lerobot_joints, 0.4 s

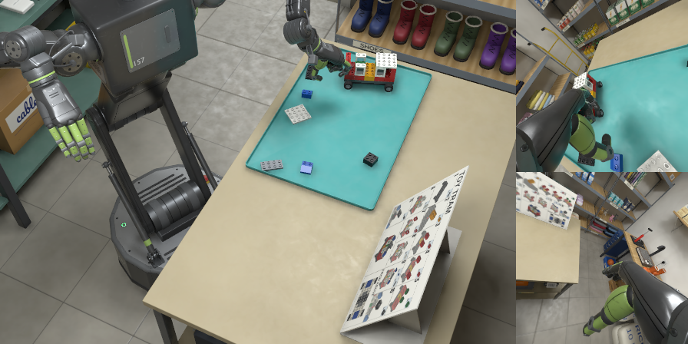R joints 6 114 31 117 -72 79 -142, 367 -326 1263, 0 0 -100, 100 0 0, 96, tips 15 -12 123, 21 106 124, 4 106 125, -13 107 122, -28 104 102. L joints 33 99 -59 133 41 -81 117, 303 473 930, 0 0 -100, -39 -92 0, 32, tips 15 -14 109, 16 -79 110, 6 -44 74, -10 -40 66, -21 -39 59. Torso joints 457. Base. Camera 1391 -532 2323, -52 34 -78, 58 81 -3
{"right_j1.pos": 6.1, "right_j2.pos": 114.1, "right_j3.pos": 31.1, "right_j4.pos": 117.4, "right_j5.pos": -72.5, "right_j6.pos": 79.0, "right_j7.pos": -141.7, "right_grip.pos": 100, "right_thumb_x.pos": 15.0, "right_thumb_y.pos": -12.1, "right_thumb_z.pos": 123.1, "right_index_x.pos": 21.1, "right_index_y.pos": 105.7, "right_index_z.pos": 124.2, "right_middle_x.pos": 4.0, "right_middle_y.pos": 106.3, "right_middle_z.pos": 125.3, "right_ring_x.pos": -12.5, "right_ring_y.pos": 106.7, "right_ring_z.pos": 121.6, "right_little_x.pos": -28.1, "right_little_y.pos": 104.4, "right_little_z.pos": 102.2, "left_j1.pos": 32.8, "left_j2.pos": 99.1, "left_j3.pos": -59.1, "left_j4.pos": 133.5, "left_j5.pos": 41.3, "left_j6.pos": -80.5, "left_j7.pos": 117.2, "left_grip.pos": 34, "left_thumb_x.pos": 15.5, "left_thumb_y.pos": -14.1, "left_thumb_z.pos": 109.3, "left_index_x.pos": 15.5, "left_index_y.pos": -79.4, "left_index_z.pos": 110.2, "left_middle_x.pos": 6.0, "left_middle_y.pos": -43.6, "left_middle_z.pos": 74.0, "left_ring_x.pos": -9.8, "left_ring_y.pos": -40.2, "left_ring_z.pos": 65.8, "left_little_x.pos": -21.3, "left_little_y.pos": -39.4, "left_little_z.pos": 59.3, "t1.pos": 456.6, "forward.pos": 0.0, "left.pos": 0.0, "turn_left.pos": 0.0}

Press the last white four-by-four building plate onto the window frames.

{"right_j1.pos": 6.2, "right_j2.pos": 114.0, "right_j3.pos": 31.1, "right_j4.pos": 117.4, "right_j5.pos": -72.5, "right_j6.pos": 79.0, "right_j7.pos": -141.6, "right_grip.pos": 100, "right_thumb_x.pos": 14.9, "right_thumb_y.pos": -12.0, "right_thumb_z.pos": 123.1, "right_index_x.pos": 21.1, "right_index_y.pos": 105.6, "right_index_z.pos": 124.2, "right_middle_x.pos": 3.9, "right_middle_y.pos": 106.3, "right_middle_z.pos": 125.3, "right_ring_x.pos": -12.6, "right_ring_y.pos": 106.7, "right_ring_z.pos": 121.6, "right_little_x.pos": -28.2, "right_little_y.pos": 104.3, "right_little_z.pos": 102.2, "left_j1.pos": 33.2, "left_j2.pos": 78.5, "left_j3.pos": -57.0, "left_j4.pos": 140.3, "left_j5.pos": 40.0, "left_j6.pos": -110.1, "left_j7.pos": 133.0, "left_grip.pos": 35, "left_thumb_x.pos": 15.4, "left_thumb_y.pos": -13.5, "left_thumb_z.pos": 108.9, "left_index_x.pos": 15.5, "left_index_y.pos": -79.9, "left_index_z.pos": 109.8, "left_middle_x.pos": 6.0, "left_middle_y.pos": -43.4, "left_middle_z.pos": 73.9, "left_ring_x.pos": -9.8, "left_ring_y.pos": -40.2, "left_ring_z.pos": 65.9, "left_little_x.pos": -21.1, "left_little_y.pos": -39.4, "left_little_z.pos": 59.3, "t1.pos": 456.5, "forward.pos": 0.0, "left.pos": 0.0, "turn_left.pos": 0.0}
